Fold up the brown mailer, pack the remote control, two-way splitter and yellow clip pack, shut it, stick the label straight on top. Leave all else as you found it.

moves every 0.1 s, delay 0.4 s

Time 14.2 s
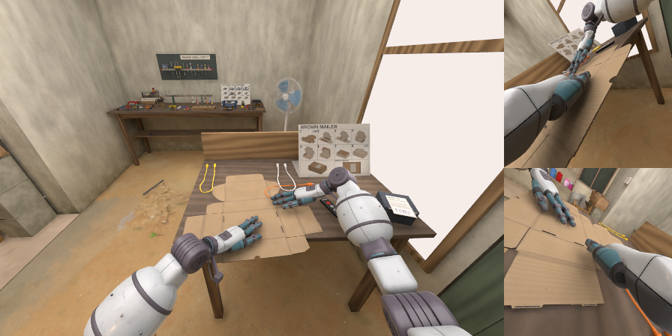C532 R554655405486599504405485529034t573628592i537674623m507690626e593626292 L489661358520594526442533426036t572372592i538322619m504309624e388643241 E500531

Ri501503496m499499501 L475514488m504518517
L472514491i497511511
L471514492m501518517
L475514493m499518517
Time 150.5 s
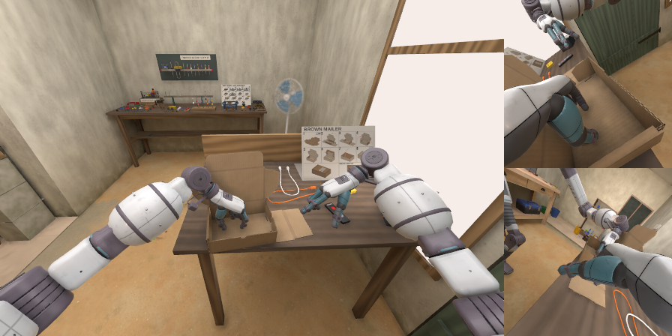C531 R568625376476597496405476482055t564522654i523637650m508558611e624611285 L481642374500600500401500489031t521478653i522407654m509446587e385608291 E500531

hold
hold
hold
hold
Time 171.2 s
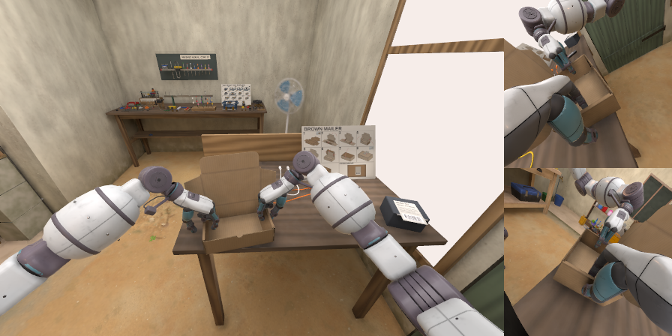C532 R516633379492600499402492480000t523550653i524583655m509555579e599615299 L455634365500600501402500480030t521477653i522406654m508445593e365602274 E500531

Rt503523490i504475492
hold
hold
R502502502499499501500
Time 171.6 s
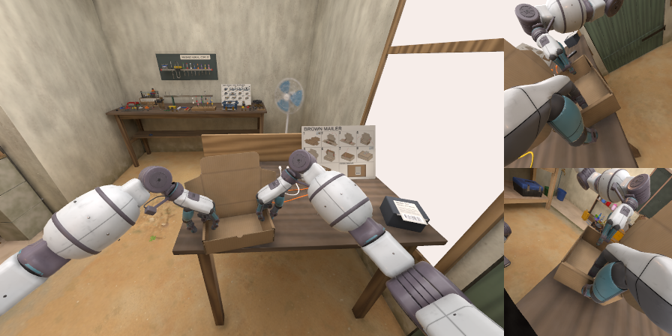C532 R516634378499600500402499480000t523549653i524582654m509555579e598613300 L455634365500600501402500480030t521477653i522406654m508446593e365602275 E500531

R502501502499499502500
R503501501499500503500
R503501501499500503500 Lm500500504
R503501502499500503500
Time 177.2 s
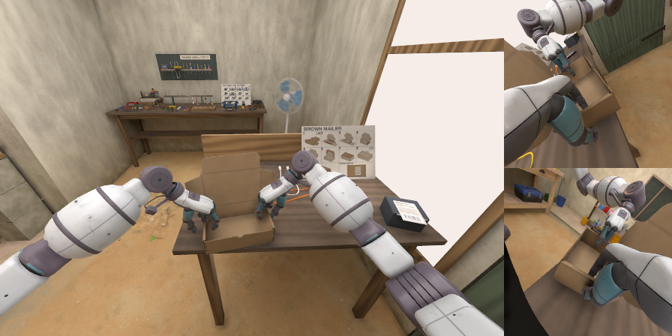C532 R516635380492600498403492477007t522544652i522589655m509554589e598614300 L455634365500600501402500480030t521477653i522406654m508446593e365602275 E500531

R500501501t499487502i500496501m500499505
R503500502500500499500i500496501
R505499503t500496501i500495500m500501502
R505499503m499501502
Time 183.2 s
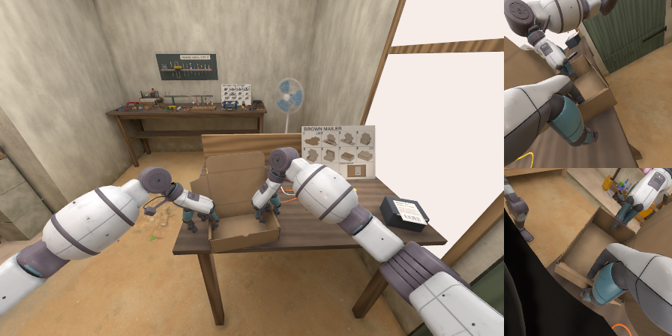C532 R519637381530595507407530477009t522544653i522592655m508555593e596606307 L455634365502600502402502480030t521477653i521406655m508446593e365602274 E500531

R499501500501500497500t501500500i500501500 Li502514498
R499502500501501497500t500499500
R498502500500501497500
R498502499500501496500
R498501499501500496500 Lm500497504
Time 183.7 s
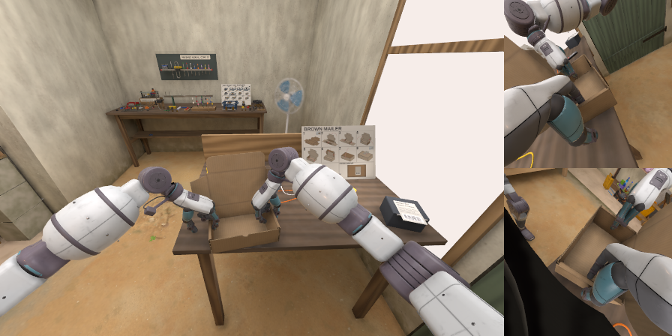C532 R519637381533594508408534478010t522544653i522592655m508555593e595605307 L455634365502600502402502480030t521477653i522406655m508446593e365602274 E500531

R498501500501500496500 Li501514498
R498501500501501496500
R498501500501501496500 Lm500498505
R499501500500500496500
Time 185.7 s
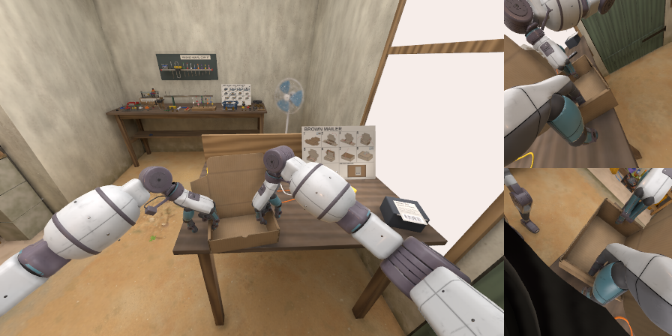C532 R523635380542590510412543480013t522546652i521603655m508555585e596603308 L456634366501600502402501480030t521477653i522408654m509445594e365602275 E500531

Lm500502500
hold
Lm499502500
Li500504500m499503500
Lm500503500
hold
Lm500500501
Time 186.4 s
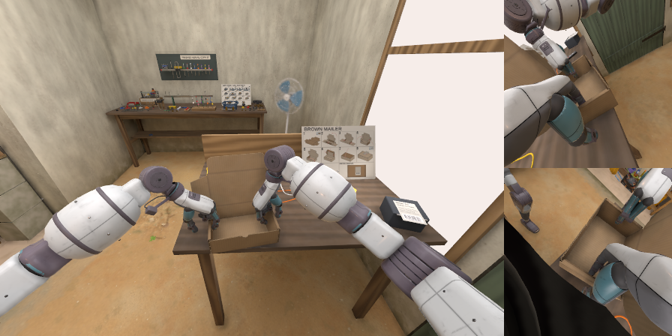C532 R523635380542590510412543480012t522546652i521603655m508555585e596603308 L456634366501600502402501480030t521477653i522408654m508445594e365602275 E500531

hold
Lm500499501
Li500508499m500499501
Li500509499
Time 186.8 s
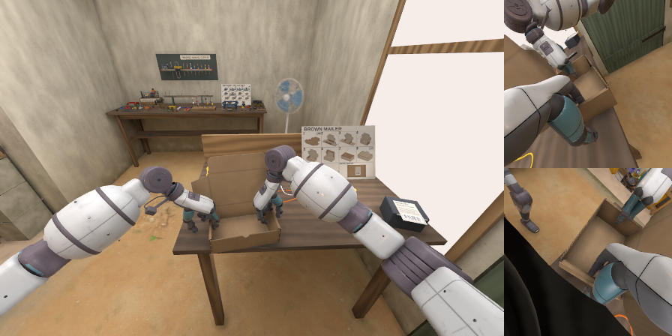C532 R523635381541590510412543480012t522546652i521602655m508554585e597603308 L456634365501600502402502480030t521477653i521405655m508447592e365602275 E500531

Li501510499m500499502
hold
Lm500499502
Li501511499
Lm500499502
Li501512499
Lm500499503
Li501513499
hold
Li501514499m500499503
hold
R505504502 Li502515498
R503504501
R501504500 Li502516498
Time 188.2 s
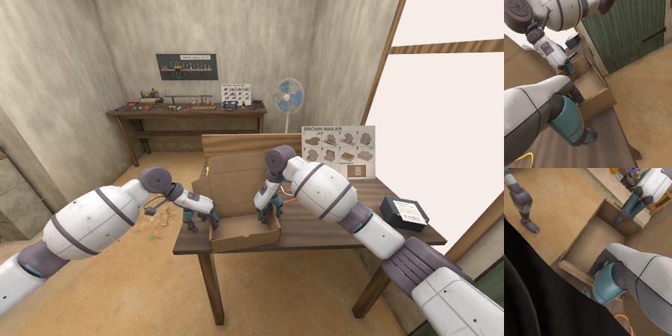C532 R523635381541590510412543480012t522546652i521602655m508554585e597603308 L456634365502600502402502480031t521477653i521404655m509446592e365602274 E500531

R499504500 Li502516498m500498504
R498503500499501499500
R498502500 Li502516497
R498502499500501499500
R497502499
R497502500500501499500
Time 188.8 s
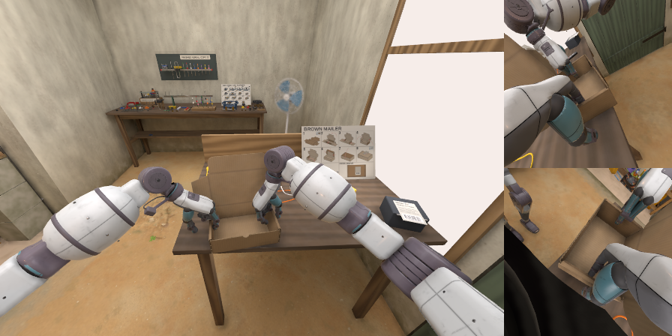C532 R522636380542590509412543481009t522546652i521597655m508554587e596604308 L455634365502600502402502480031t521477653i521405655m509446592e365602274 E500531

hold
R500501501499500500500t500502499 Li501512498m499500503
R501501501499500502500t501504499i501494500
R501501501499500503500i501493499m500500499
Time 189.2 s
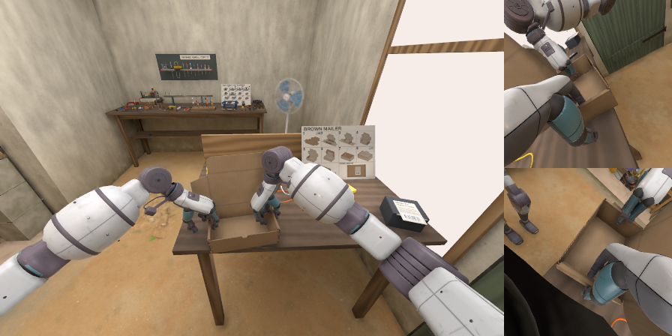C532 R520636379542590509412543482007t522546652i522593654m508554588e595604308 L455634365501600502402502480030t521477653i522408654m509445593e365602274 E500531

R501501501499500503500t501504499i501492499 Li501511499
R501500502499500503500t500505499i501491499m500500498 Lm500500504
R501500502499500503500t500506498i501491499
R501501501499500504500t500507498i501490499 Li501510499
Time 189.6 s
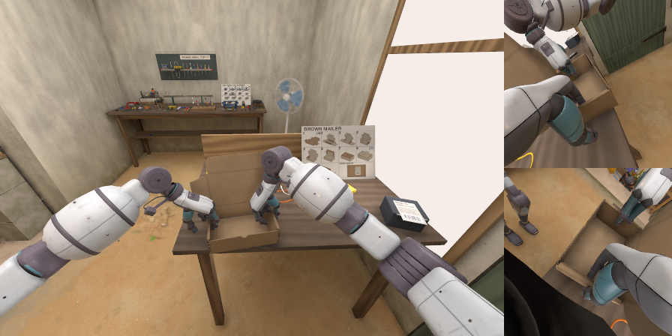C532 R520636379540591508411541482006t522547652i522592655m508554588e595604308 L455634365501600502402502480029t521477653i522408654m508445592e365602274 E500531

R502501501499500504500t500508497i501489498m500500499
R502501502500500504500t501510497i502489498m500500499
R502501502499501504500t501511497i502488498m500500498
R502501501499501504500i502488498 Li501509499
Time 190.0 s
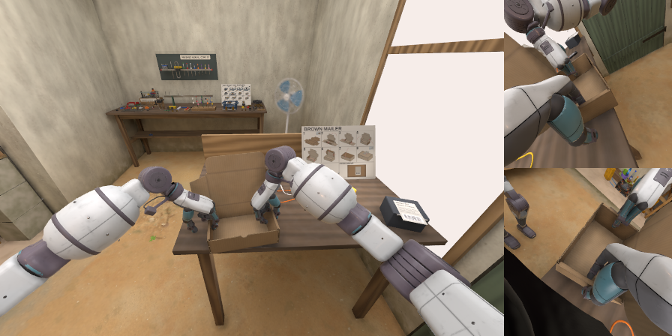C532 R520635379536593507409537481004t522547652i522590654m508555586e596605307 L455634365502600502402502480029t521477653i522408655m508446593e365602274 E500531

R501500502499500504500t501512496i502487497
R501500502499500504500t501514495i502486497m500500499 Lm500499503
R501500502499500504500t501515495i502485497
R501501501499500504500i502485497m500500499 Li500508499
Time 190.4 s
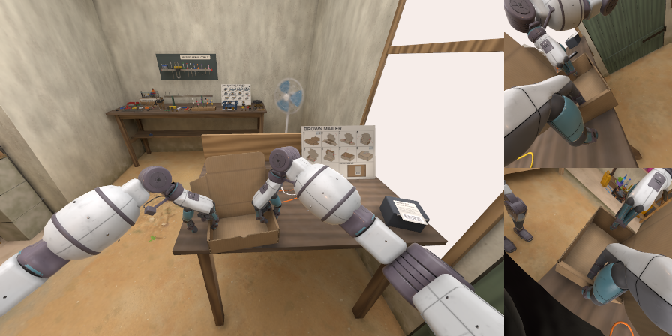C532 R520635379530595506407531481003t522548652i523588654m508555584e597607305 L455634365501600502402502480029t521477653i522408655m508446593e365602274 E500531

R501501501499500504500t501516494i502484496
R501501501499500504500t501517494i502482496m500500499
R501500502499500503500t502518493m500500499
R500500502499501503500t502519492i503481495m500500499 Li500507499m499499502
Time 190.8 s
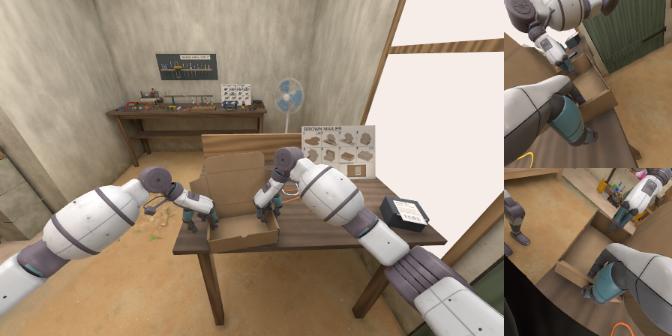C532 R520635379525597505405525480001t522549652i523586654m508556583e598608304 L455634365501600502402502480029t521477653i522408655m509446593e365602274 E500531

R500500501499501504500t502520492i503480495m500499499
R501500501499500504500t502521491i503479494m500499499
R501500502499500504500
R501500502499500504500t502522491i503479494m500500499 Li500506499m500499503
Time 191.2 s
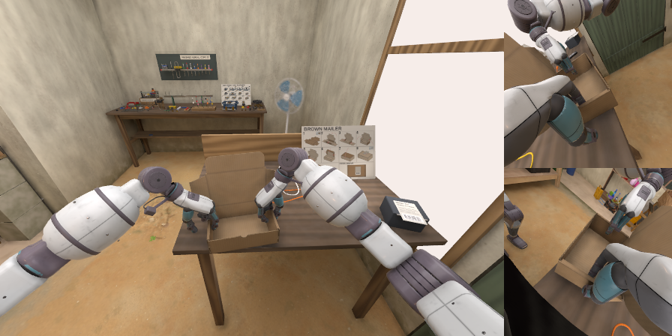C532 R520634379520598504404520480000t522550652i523585654m508556581e599609303 L455634365501600502402502480029t521477653i522408655m509446593e365602274 E500531

R501500501499500504500
R501500501499500504500
R501500501498500504500 Li500506499
R501500501498500504500
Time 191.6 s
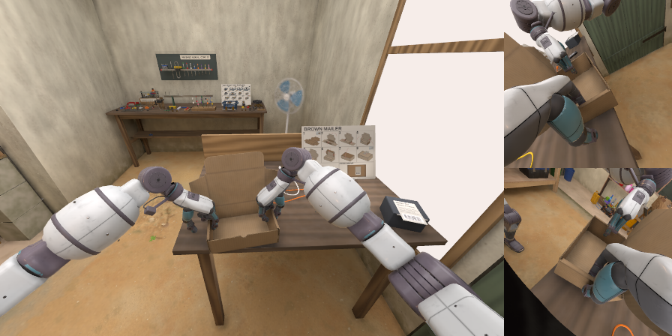C532 R521634379514599503403514480000t522551652i523584654m508556580e600610302 L455634365502600501402502480030t521477653i522408655m508446592e365602274 E500531

R500500502499500504500 Li500505499
R501500502499501504500 Lm500500503
R501500501499501505500
R501500501499500505500
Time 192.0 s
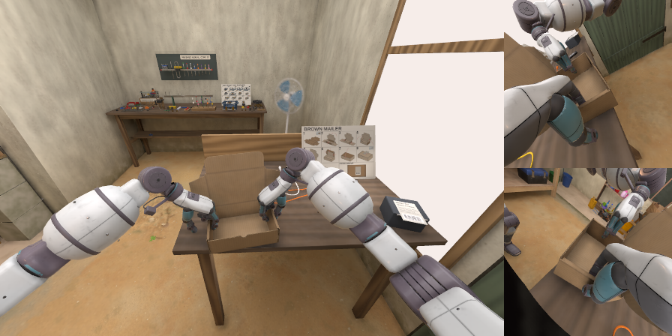C532 R521634379508600501402508480000t522551652i523583654m508557579e600611301 L455634365502600501402502480030t521477653i522408654m508446592e365602274 E500531

R501501501498500504500e503500498
R501501502498500504500
R502500502499500504500t503523491i503483495
R502500501499500504500 Li500504500
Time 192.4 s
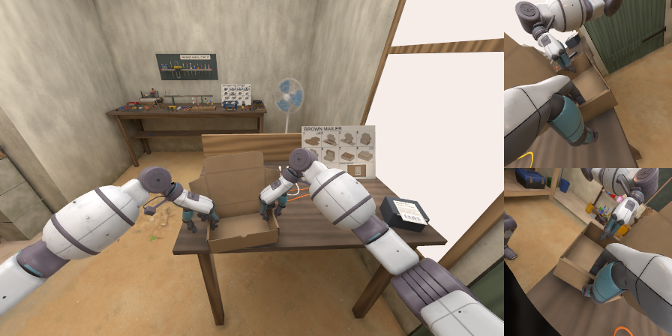C532 R521633379503600501402503480000t522551652i523582654m508557579e601612300 L455634365501600502402502480030t521477653i522408654m508446592e365602274 E500531

R502500501498501505500 Lm500499504
R501500502498501505500
R501501502498500504500
R501501501499500504500
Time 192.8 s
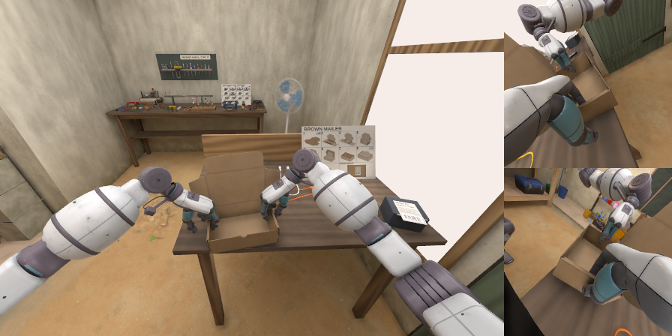C532 R521633379497600500402497479000t523551652i523582654m508557579e602613299 L455635365501600502402502480030t521477653i522408654m508446592e365602274 E500531

R501500501499500505500
R502500501498500505500 Lm500499503
R502500502498500504500
R501501502498501504500t503524490i503480494
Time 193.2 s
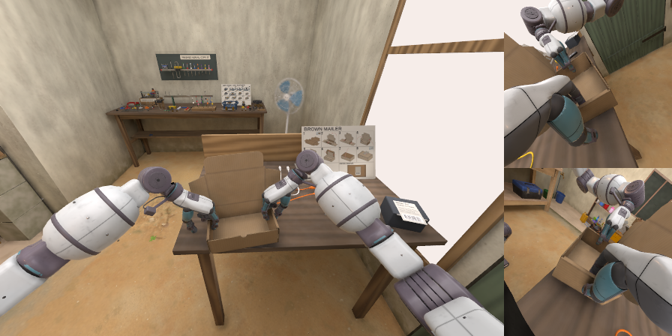C532 R521633379492600499402492480000t523551652i523582654m508557579e602614298 L455634365501600502402502480030t521477653i522407655m509446593e365602274 E500531

R501500502498501505500
R502500502498500505500
R502500502499500504500
R501500501499500504500 Lm499499503
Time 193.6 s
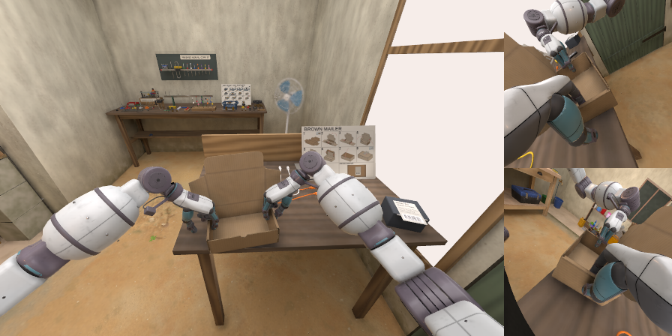C532 R521633379486599498403486480000t523552652i523582654m508557579e602615297 L455634365501600502402502480030t521477653i522407655m509446593e365602274 E500531

R501500501498500504500 Li500504500
R502501502498500504500
hold
R501500501 Li500504499
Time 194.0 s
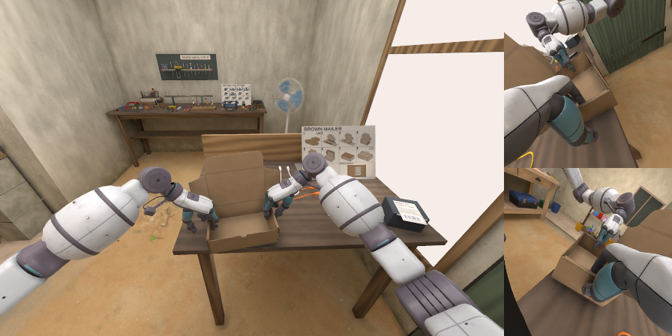C532 R521633379480598497404480480000t523552652i524582654m508557580e602616295 L455634365501600502402502480030t521477653i522407655m509446593e365602274 E500531

Lm500500503
hold
hold
R501501502499501502500
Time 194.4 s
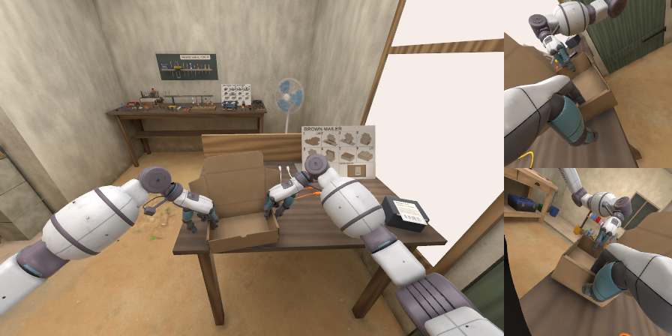C532 R522633379477597495405476480000t523552652i524582654m508557580e602617295 L455634365501600502402502480030t521477653i522407655m508446593e365602274 E500531

R501501502499501504500
R502501502498500505500 Lm500499503
R502501502498500505500
R501501501498500504500
R501501501498500504500
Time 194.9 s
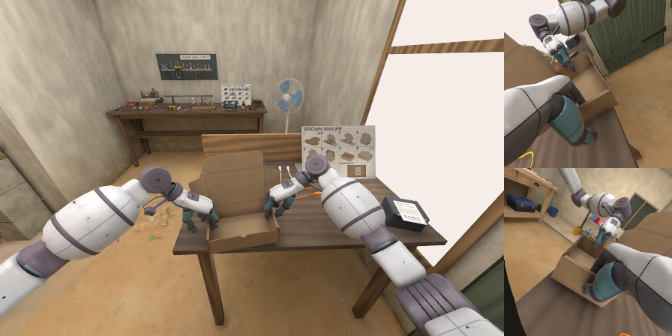C532 R522633379475597495405474481000t523552652i524582654m508557580e602618294 L455634365501600502402502480030t521477653i522407654m508446593e365602274 E500531

R502501502499500505500
R502502502499501505500 Li500503500
R501502501498501505500
R501501501498500504500
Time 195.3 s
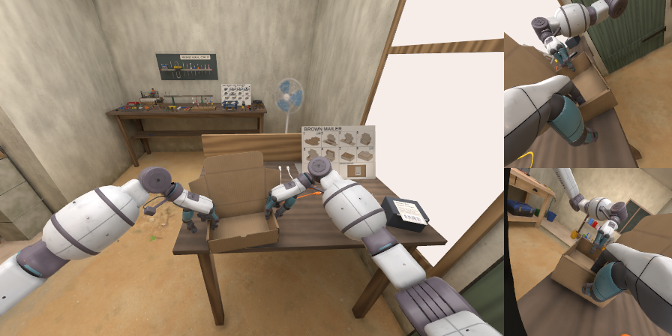C532 R522633379469595494407468481000t523553652i524583655m508557580e601619294 L455635365501600502402502480030t521477653i522407654m509446593e365602274 E500531

R501501502498500504500
R501501502498500505500
R501501501498500505500
R501501501498500505500
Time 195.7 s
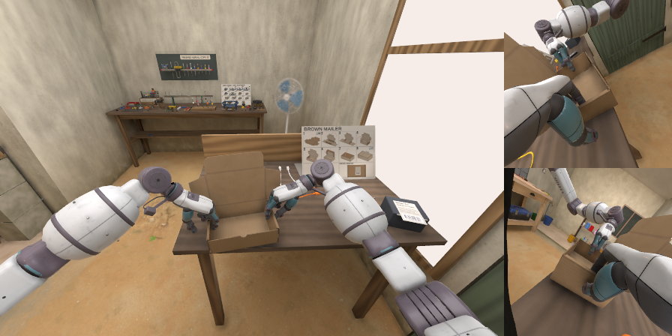C532 R522634379464593493409463481000t523553652i524583655m508557580e601620292 L455634365501600502402502480030t521477653i522407655m509446593e365602274 E500531

R501501501498500505500
R501502502499500505500 Li500504500
R501502502499500505500
R501501501498500504500t504521491i503478493
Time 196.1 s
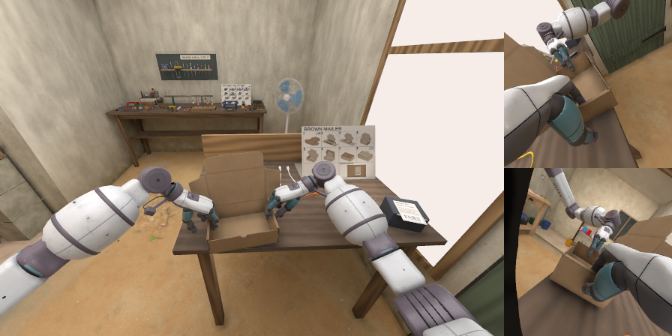C532 R522634379458590491411457482000t523553652i523583655m508557580e600622292 L455634365501600502402502480030t521477653i521407655m509446593e365602274 E500531

R501500501498500503500
Lm499500502
hold
hold
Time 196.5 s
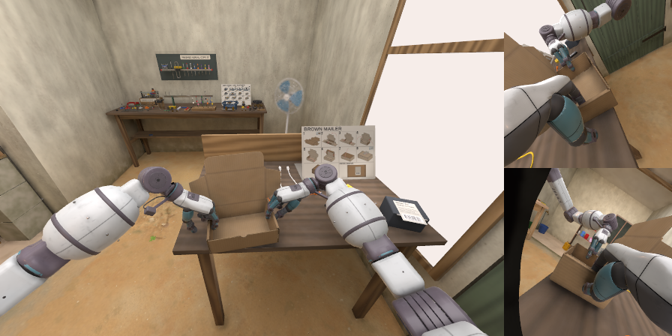C532 R522634379454588491413453483000t523554652i523584655m508556580e600623291 L455634365501600502402502480030t521477653i521407655m509446593e365602274 E500531

R500500501500500500500
R499500501500500498500
R499499501500500497500
R499500501500500497500 Li500503499m500500503
R498501501500500496500
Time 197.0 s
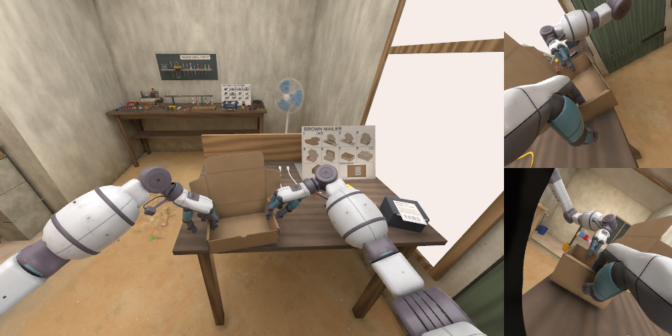C532 R522634379454588491413453483000t523554652i523584655m508556580e600623291 L455634365501600502402502480030t521477653i522407655m508446593e365602274 E500531

R498501501500500496500 Lm501499503
R498501501500499496500
R498502501500499495500
R497501501500500495500
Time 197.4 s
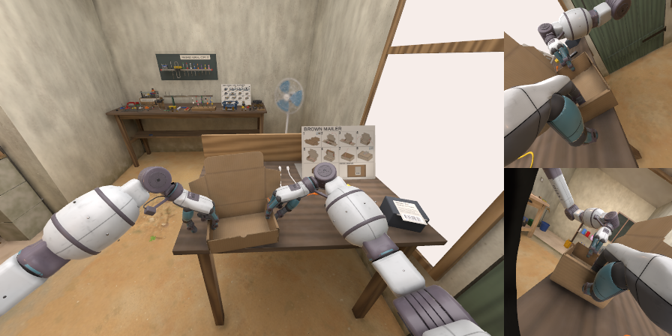C532 R522634379459591492411458482000t523554652i524583655m508556579e600622292 L455635366501600502402502480030t521477653i522407655m508446593e365602274 E500531

R497501501500500495500 Li500503500
R497501501500500495500 Lm499500503
R497501501500500495500
R497501501500499495500
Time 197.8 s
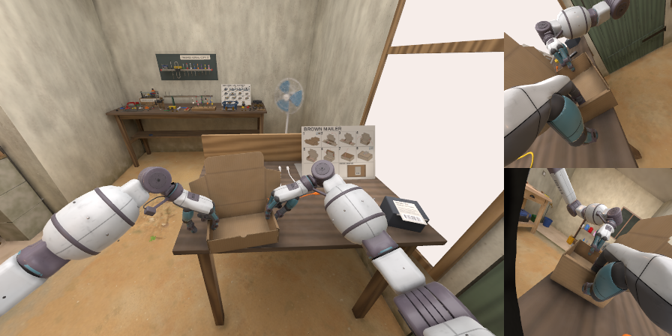C532 R522634379465593493408464481000t523554652i524583655m508556578e601620293 L455635365501600502402501480030t521477653i522407654m509446593e365602274 E500531

R497501501500499495500 Li500502500
R497501501500500495500
R497501501501500495500
R497501501501500495500
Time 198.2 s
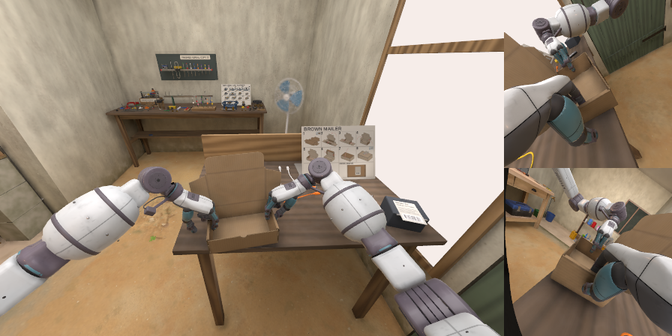C532 R522634379472596495406472480000t524553652i524582654m508556578e601619294 L455635366501600502402501480030t521477653i522407655m508446593e365602274 E500531

R497501501500500495500
R497501501500500495500
R497502501501500495500t504523490i502481494 Lm500500503
R497502501501500495500
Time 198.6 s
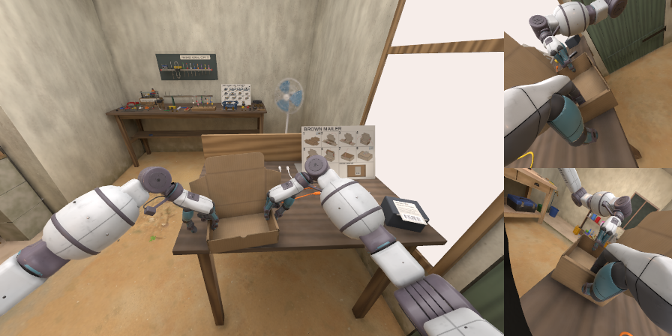C532 R521634379479598496404479480000t524553652i524581654m508556578e601617295 L455634366501600502402501480030t521477653i522407655m508446593e365602274 E500531

R497502501501500495500
R497501501500500495500
R497501501500500495500
R497501501501500495500
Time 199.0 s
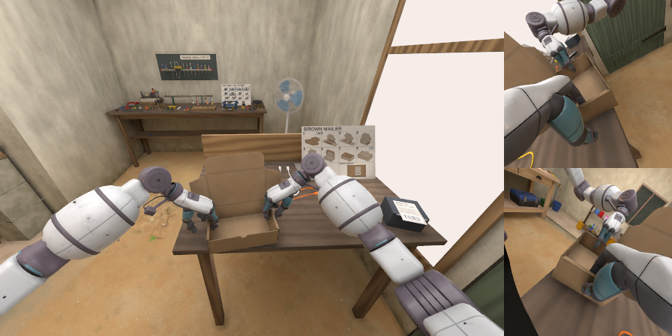C532 R521634379486599497403486480000t524552652i523581654m508556579e601616297 L455634366501600502402501480030t521477653i522407655m508446593e365602274 E500531

R497502501501500495500
R497502501501500495500
R497502501501500495500
R497502501501500495500
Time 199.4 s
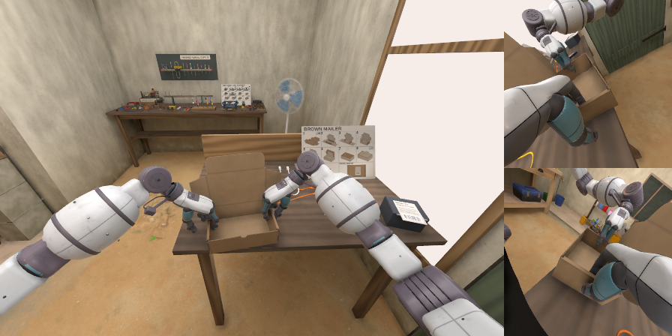C532 R521634379493600498402493479000t524552653i523580653m508556579e601614298 L455634366501600502402501480030t521477653i522407655m508446593e365602274 E500531

R497502501501500495500t503525489i502484496
R497502501501500495500
R497503501501500494500
R497503501501500494500
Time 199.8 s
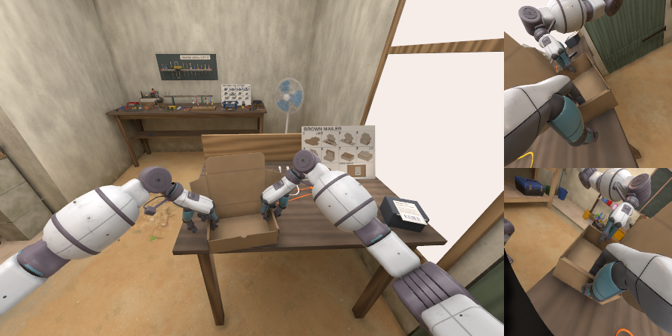C532 R521634379500600500402500479000t524551653i523580653m508556579e601612300 L455634366501600502402501480030t521477653i522407655m508446593e365602274 E500531

R497503501501500495500 Li500502499
R497503501501500495500t504526488
R497503501501500495500
R497503501501500494500
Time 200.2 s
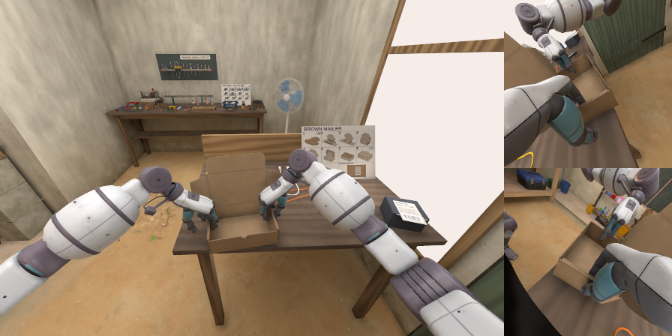C532 R520635379507600501402507479000t524551653i523579653m508556579e600611301 L455634366501600502402501480030t521477653i522407655m508446593e365602274 E500531

R498503501501500494500
R498503500501500494500 Lm500501502
R498503500501500494500 Li500502500
R498504501501500494500
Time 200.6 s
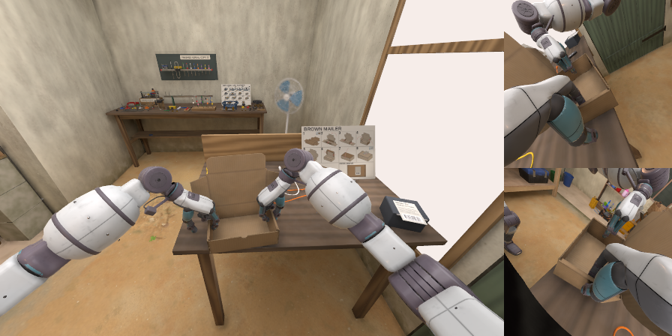C532 R520635379513599503403514479000t524550653i523579653m508556579e599610302 L455634366501600502402501480030t521477653i522407654m508446593e365602274 E500531

R498504501501500495500
R498504501501501494500t503526489i502486497
R499505501501501494500 Lm500501501
R499505501500500496500 Li499501501
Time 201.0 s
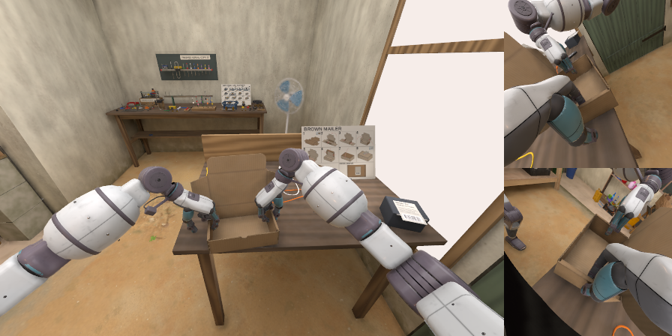C532 R520635379520598504404520479000t524550653i524579653m508556579e598608304 L455634366501600502402501480030t521477653i522407654m509446593e365602275 E500531

hold
hold
Li500502500
hold
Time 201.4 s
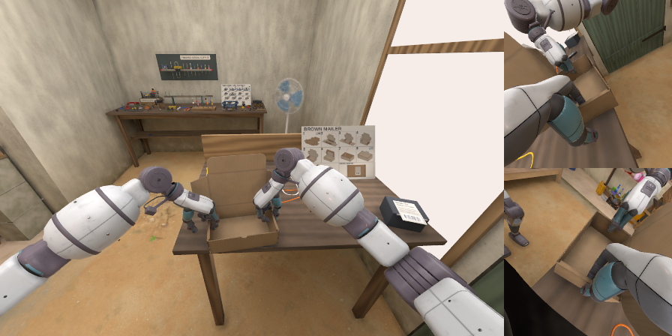C532 R519635379525597506405526480000t524549654i524578653m508556579e597607305 L455634366501600502402501480030t521477653i522407654m509446593e365602275 E500531

R499505501501500496500
R499506501501500494500 Li500501499
Rt503527488i502487497
hold
R500505501500500499500
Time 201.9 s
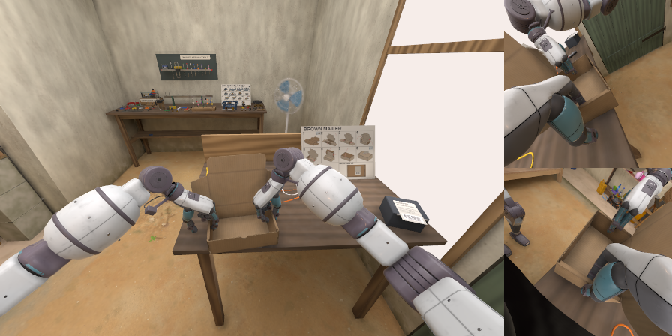C532 R519635379526596506406527480000t524549654i524578653m508556579e597607305 L455634366501600502402501480030t521477653i521407655m509446593e365602275 E500531

R501504501499500501500
R501504502499500502500
R501503502499500502500t502528488 Lm500501501
R501503501499500502500
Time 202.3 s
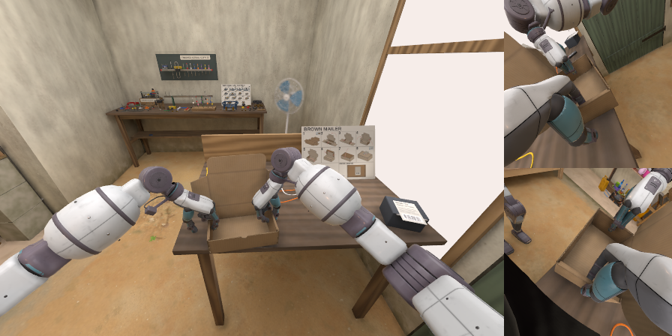C532 R519635379528596506406529480000t524549654i524578653m508556579e597607306 L455634366501600502402501480030t521477653i522407655m509446593e365602275 E500531

R501503501499500502500t503530486
R501502501499500502500
R501502501500500502500
R500501502500500503500t503528487
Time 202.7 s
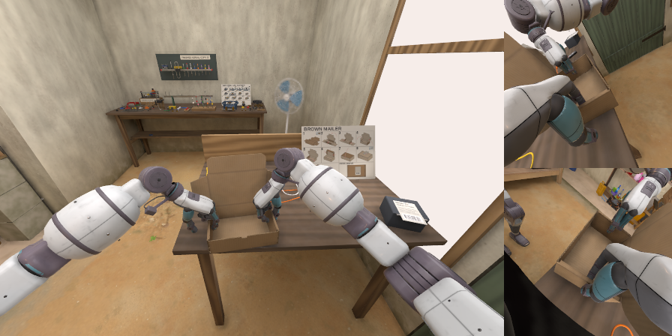C532 R519635379523597505405523480000t524549653i524579653m508556579e598608304 L455634366501600502402501480030t521477653i522407654m509446593e365602275 E500531

R500501502499500503500
R500501501499500503500 Lm500500501
R501501501499501503500
R501501501499500503500
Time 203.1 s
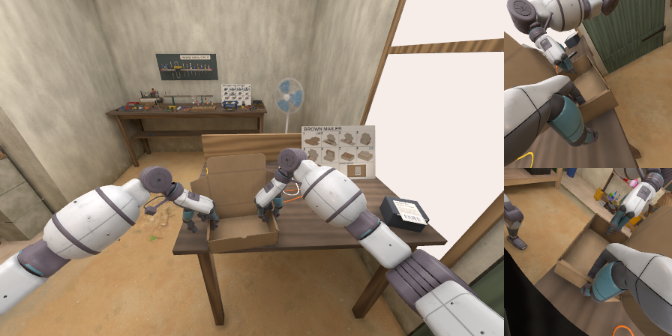C532 R520635379517598504404518479000t524551653i523579653m508556579e599609303 L455634366501600502402501480030t521477653i522407654m509446592e365602274 E500531

R500501501499500503500 Lm499500502
R500500502499500503500
R500500502499500503500
R500500501499500503500 Li499500500
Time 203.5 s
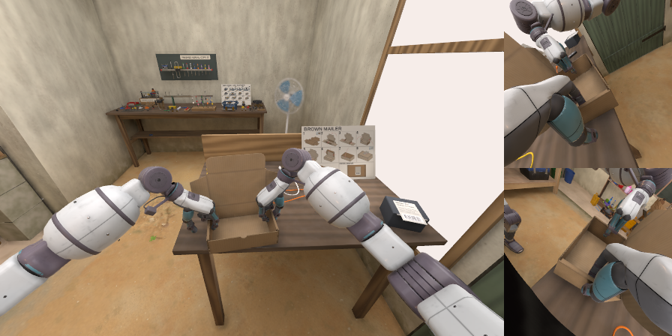C532 R520635379512599502403512479000t524552652i523580654m508556579e600610302 L455635365501600502402501480030t521477653i522407654m509446592e365602274 E500531

R500501501499500503500
R500501502499500503500 Lm500500503
R500500501500500503500e504500498
R500500501500500503500 Li500500501
